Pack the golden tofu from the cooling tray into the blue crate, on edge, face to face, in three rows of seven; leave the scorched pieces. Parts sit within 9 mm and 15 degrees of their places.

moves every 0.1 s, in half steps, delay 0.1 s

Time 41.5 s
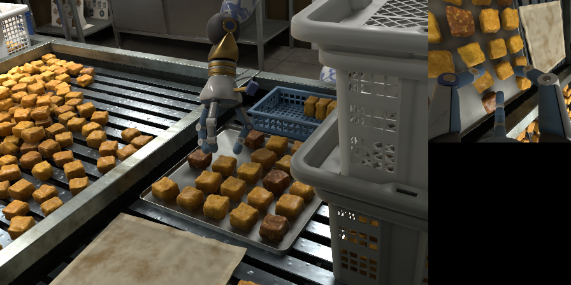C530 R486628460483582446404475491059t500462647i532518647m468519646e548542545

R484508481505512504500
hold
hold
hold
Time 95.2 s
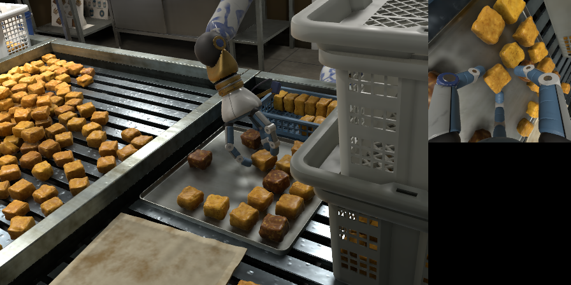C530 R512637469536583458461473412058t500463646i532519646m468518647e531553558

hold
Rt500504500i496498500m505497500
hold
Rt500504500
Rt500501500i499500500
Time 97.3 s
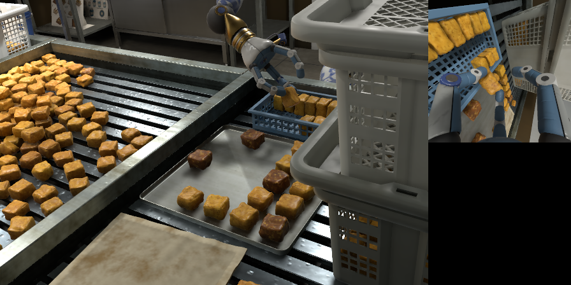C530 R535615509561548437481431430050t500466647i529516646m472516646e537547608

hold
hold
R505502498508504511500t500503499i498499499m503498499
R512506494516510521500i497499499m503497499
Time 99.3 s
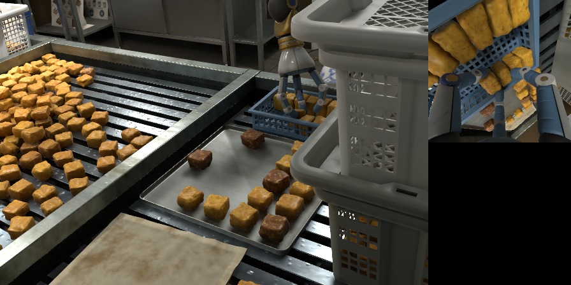C530 R542631504512588454494454411046t500467646i526515645m473515646e564521586

R495494496493500505500t500499500i501500500m499500500
R492492489493500505500t500498500i501501500m499501500
R492496489t500498500i502501500m498501500
R494500490497500501500t500497500i503502500m498502500
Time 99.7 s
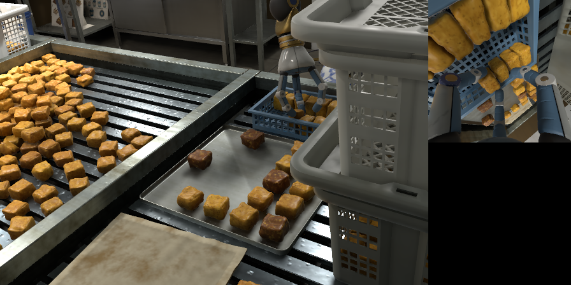C530 R540630502509586450495450414050t500465646i527516645m471516646e564522588

R497498496i504502501m496502500
R501492503i504502501m497502500
R505474504503508499500t500499500
R505458498504518495500m499501500
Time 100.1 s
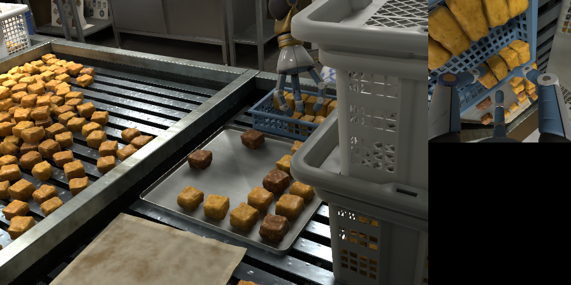C530 R540627503508586450493450414057t500463646i531518646m468518646e567520588

R503462484505532494500i501501500
R499478466509546491500
R497490456510554489500
R494498453508556488500
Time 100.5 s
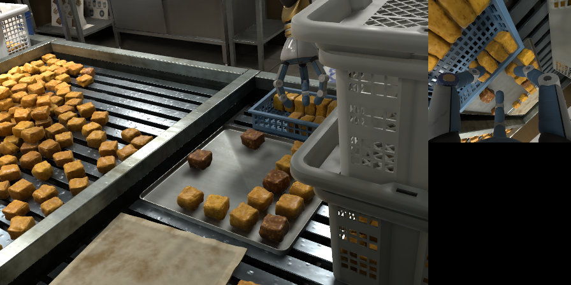C530 R540622496498589455462457418058t500463646i532519646m468519646e578517578

R491500454504558487500
R493502455504558487500
R493502459503558484500
R493504459501558483500
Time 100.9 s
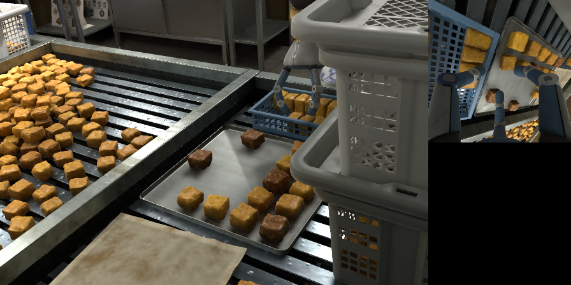C530 R537623486490592462423469445058t500463646i532519646m468519646e577518569

R492510461499558484500
R493516463498558486500
R491522467497554488500
R491526472494548488500
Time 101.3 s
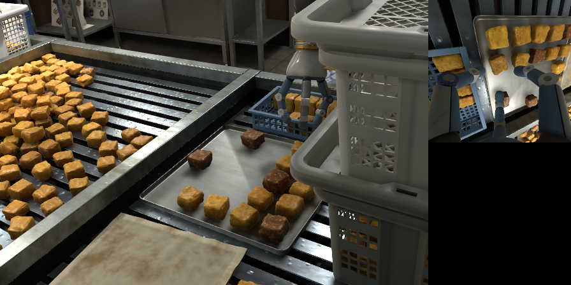C530 R535626479485593467405477478058t500463646i532519646m468519646e574520560

R495524478495538491500
R498518486496528494500
R499510493
R499502497498504499500
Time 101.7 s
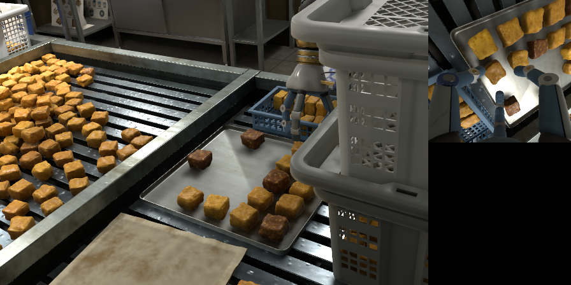C530 R534631475483593468402482499058t500463646i532519646m468519646e573522554

hold
hold
R498516499500498500500
R499532497500496500500
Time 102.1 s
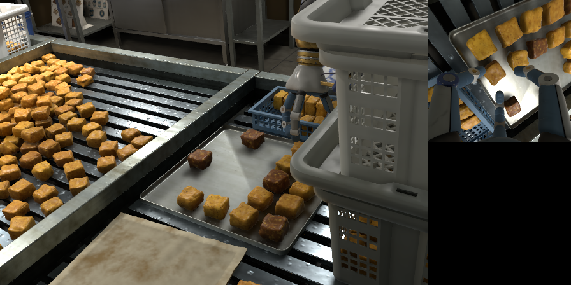C530 R534632475483593468402482499058t500463646i532519646m468519646e573523554

R498536495500496500500
R497528496500496500500
R498516499
R500504500
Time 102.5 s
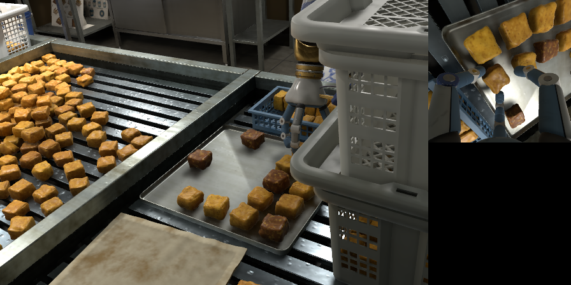C530 R534638474484593467402482497058t500463646i532519646m468519646e570525551

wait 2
Rt500502500i498499500m502499500
Rt500504500i497498500m504497500
Ri497498500
Rt500504500i497498500m504498500
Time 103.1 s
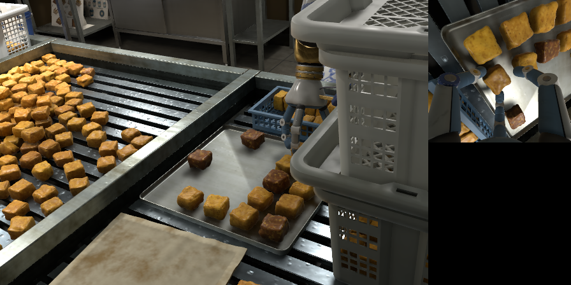C530 R534638474484593467402482497052t500466646i530517646m471517647e570525550

Rt500500501i500499500m501500500
hold
R500496500t500499500m500499500
R501482503499496502500t500502499i499500500m502498499
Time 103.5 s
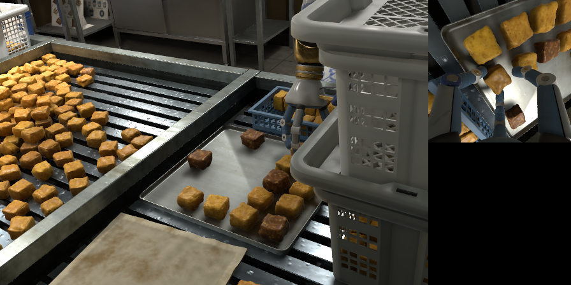C530 R534638474484593467402482497051t500466647i529516646m471517647e570525551

R502462505498492504500
R505440509496488505500
R505428513494482508500
R502432528490470511500m501499500
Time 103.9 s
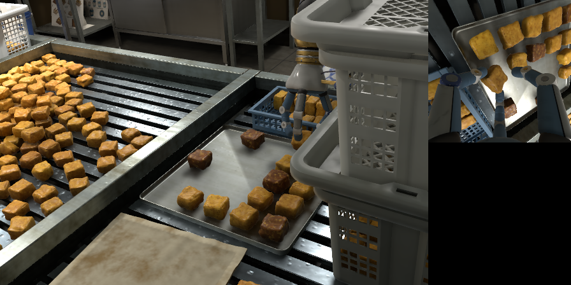C530 R535626476483591463403477488050t500467646i528516646m472517646e575521559

R499446539485458513500
R495464544481452513500
R492478545481452511500
R490490548480452508500e481500562
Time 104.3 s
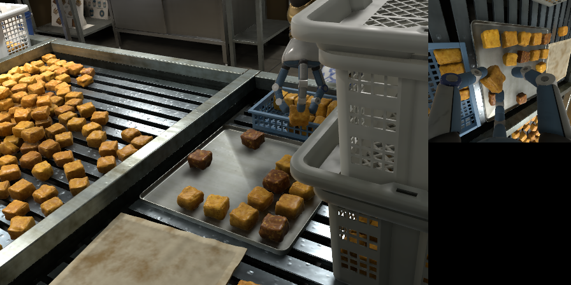C530 R534616485490584446415465461049t500467646i528516646m472517646e577517575

R489494550479448508500e460510570
R487496549475448506500
R487496551473448505500
R486498553474446503500
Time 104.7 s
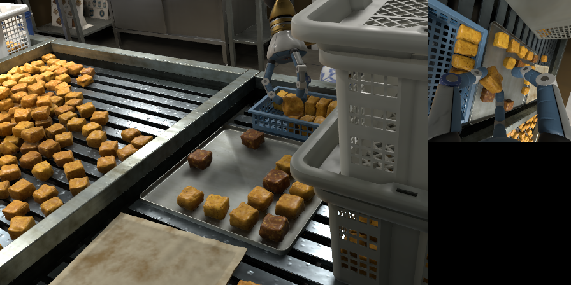C530 R532615496510572431437451440049t500467646i528516646m472517646e565522592

R484502552476446500500
R483504549475446497500
R484506548478448496500
R486506544481452493500
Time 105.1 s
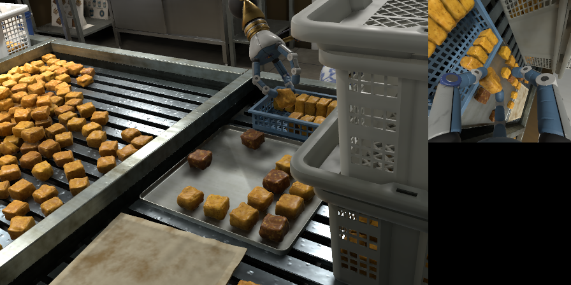C530 R530615507539558428464438430049t500467646i528516646m472516646e548536607

R486506538484456492500
R488504530487466494500
R492504521491476496500
R497502512496484498500
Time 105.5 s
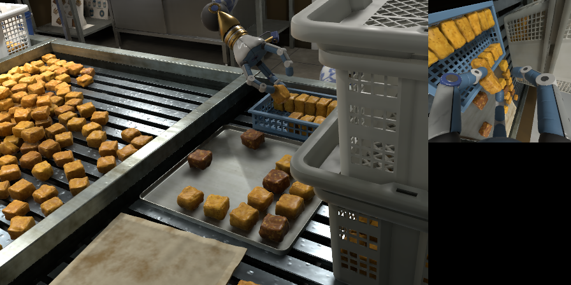C530 R528615514559548436480432430049t500467646i528516646m472516646e537548610

hold
hold
hold
R504502495508506511500
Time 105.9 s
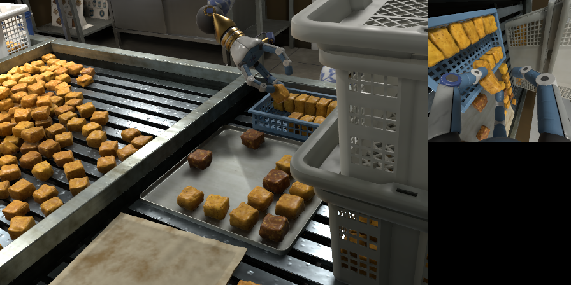C530 R528615514562548437482432429049t500467646i528516646m472516646e537549609

R511506492516510523500t500502500i498499500m503498499
R517508493519512529500i497498500
R515508492522514533500
R516510490524514534500t500503499m503497499
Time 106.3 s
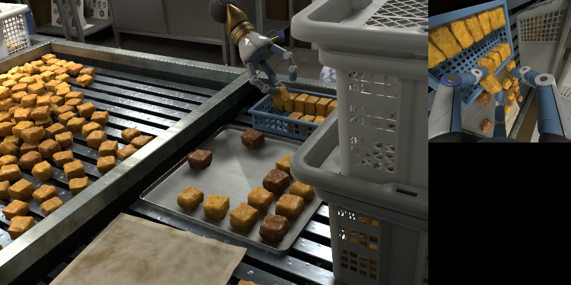C530 R530618513544568441488439422046t500467647i526515646m473516646e548535605

R516516490524514534500
R516524490522514533500i499499499
R516532490521512530500
R514538489518512527500
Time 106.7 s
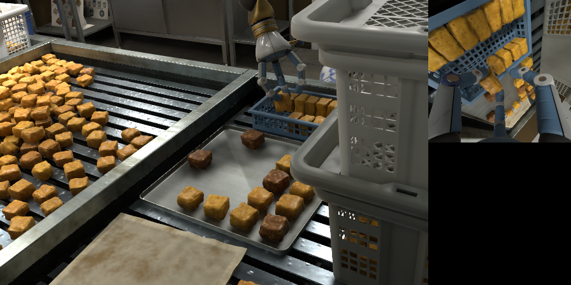C530 R533624511519585451493451413045t500468646i524514645m474516646e562523593

R513540491516510523500
R514532489512506517500
R511522487508504511500
R505512494
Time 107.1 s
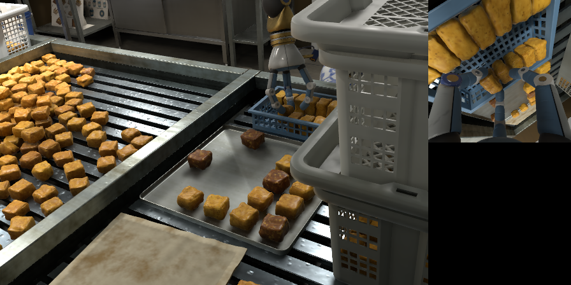C530 R535631509505591459494459409044t500468646i524514645m474516646e567520584

hold
hold
hold
R500496500496500503500t500502500m502498500
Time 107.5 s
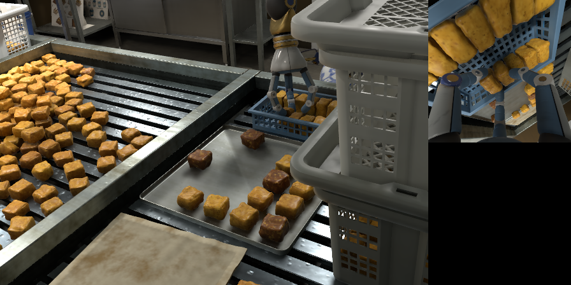C530 R536632508505591459494459409044t500468646i524514645m474516646e567520584

R501494498494500504500t500501500m501499500
R498492495493500505500t500499500m499500500
R494492490493500505500t500498500i501501500m499501500
R492496489t500498500i502501500m498501500
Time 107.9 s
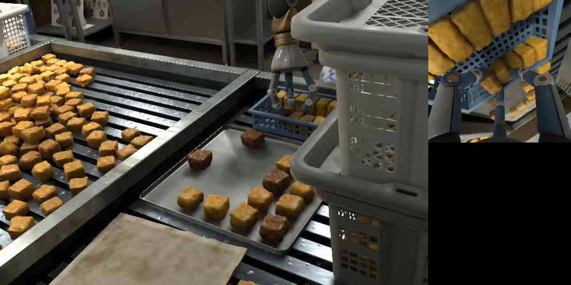C530 R535630507501589455496455411046t500467646i524514645m473516646e568520586

R494500490t500497500i503502500m497501500
R497498496t500497500i506503501m496502500
R503492504i506503501m496502500
R505474504501502498500
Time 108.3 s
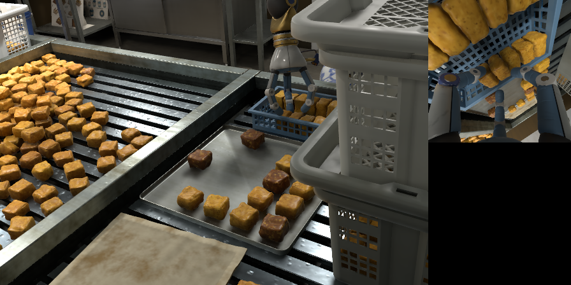C530 R534630506501589454496454411054t500464646i529517646m469518646e568520586

R502458496501502494500t500499500i503502500
R492462465502500486500i502501500
R479474432506502478500
R472488409506504474500
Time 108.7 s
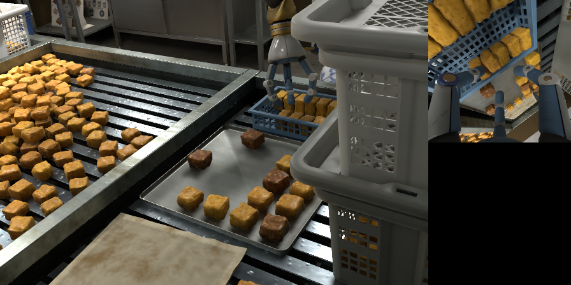C530 R533622499510590457490457410058t500463646i532518646m468519646e565521582

R472498400507504472500
R469506399506506469500
R470512401506508469500
R473520412504508473500
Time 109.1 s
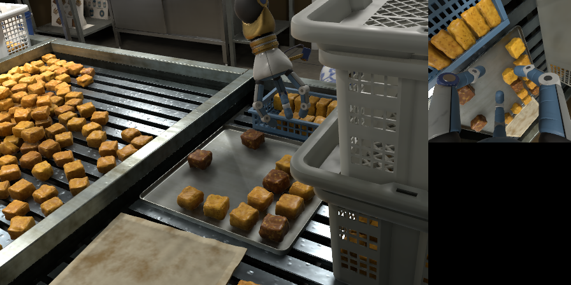C530 R527623477529587461477467408058t500463646i532518646m468519646e545535567

R477530423502506477500
R483530443501506483500
R489524464499506488500
R495512482
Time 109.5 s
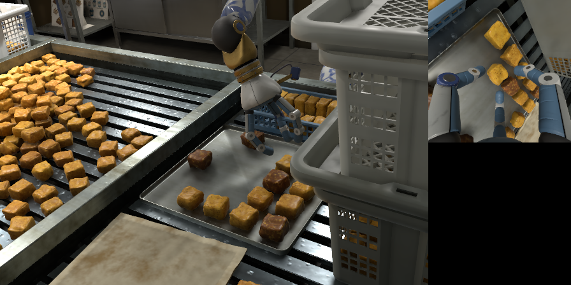C530 R523629464540583462469473409058t500463646i532518646m468519646e536549555

R498504495498500499500
hold
hold
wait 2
R500498500
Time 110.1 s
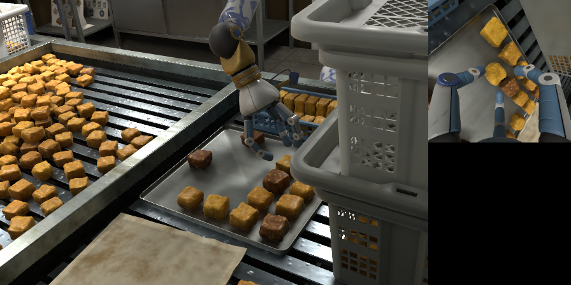C530 R523630463540583461469473409058t500463646i533518646m468519646e535550555

R500496500
hold
hold
hold
R500512500
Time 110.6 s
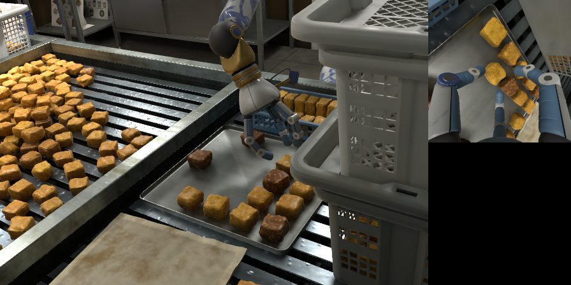C530 R523630463540583461469473409058t500463646i533518646m468519646e535550555

R501524498
R503528495
R505528494
R507522495
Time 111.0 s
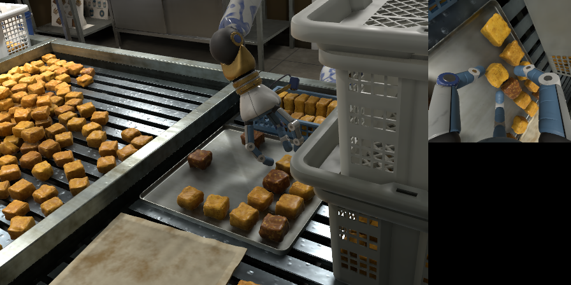C530 R524635462540583461469473409058t500463646i533518646m468519646e534552553

R508514493
hold
R503502499
hold
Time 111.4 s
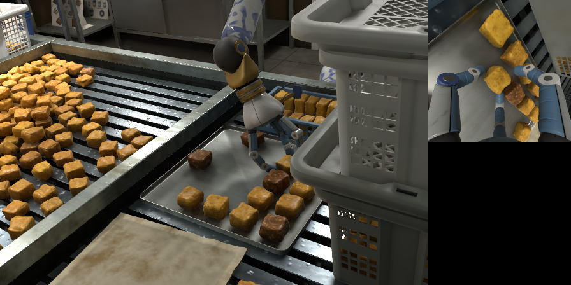C530 R525637461540583461469473409058t500463646i533518646m468519646e534553553

hold
Rt500502500i498500500m502499500
Rt500505500i496498500m504497500
hold
Rt500504500i497498500m504498500
Rt500501500i500500501m501499500
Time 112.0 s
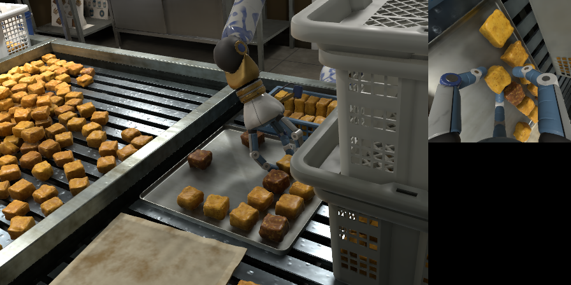C530 R525637462540583461469473409050t500467647i529517646m471517647e534553553

hold
R500496500i501501500
R499482502498500499500
R496466503497500501500t500502500i499499500m502498500
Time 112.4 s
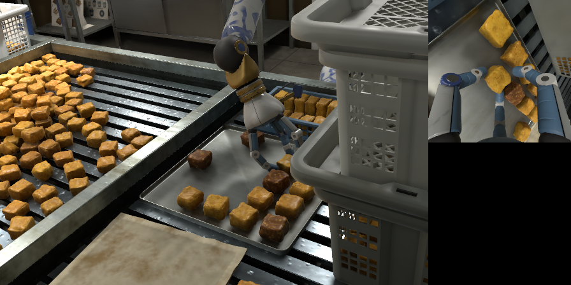C530 R525636462540583461469472409051t500467647i529517646m471517647e534552553

R495446506496500500500i499499500
R494432513494498499500
R493430539488496497500e503472555
R495438566482492496500m501499499
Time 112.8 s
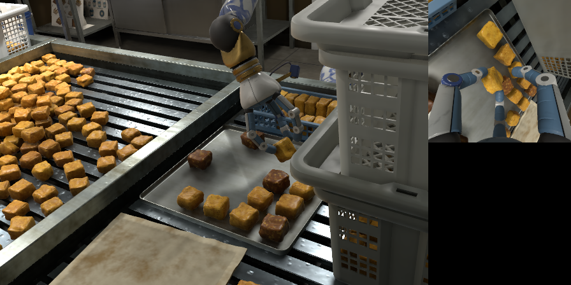C530 R523622466541580457470467410049t500468647i529516646m472517647e536546560

R495454589476490495500
R499472599475490492500
R496488607473488492500
R497498609473486492500
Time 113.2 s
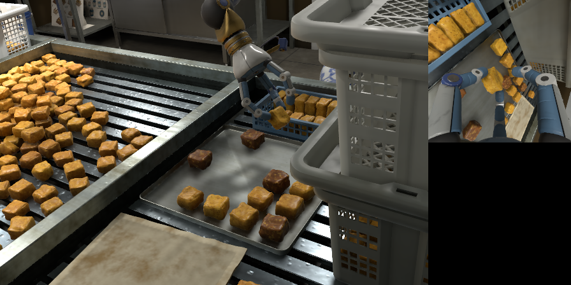C530 R523614489549567444475449418049t500468647i529516646m472517646e536542583

R497504609473486492500
R495506604475486492500
R496506591477486491500
R498506579481486493500
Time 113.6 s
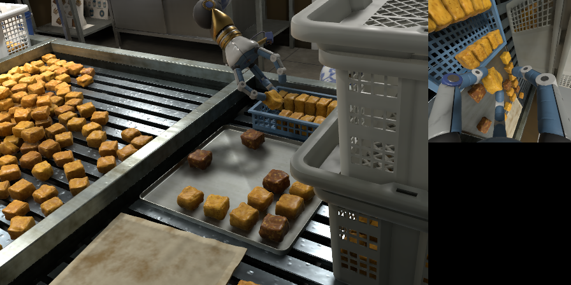C530 R522615508556555438479437425049t500468647i529516646m472517646e536547603

R497506561486490493500
R499504544489492495500e496526536
R500502522e497516521
R499500506
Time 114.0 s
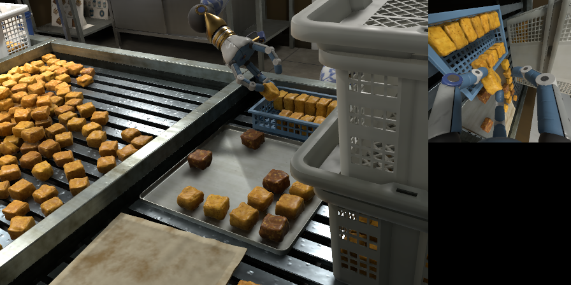C530 R522615518561547437481431430049t500468647i529516646m472517646e535552612

hold
hold
hold
hold
hold
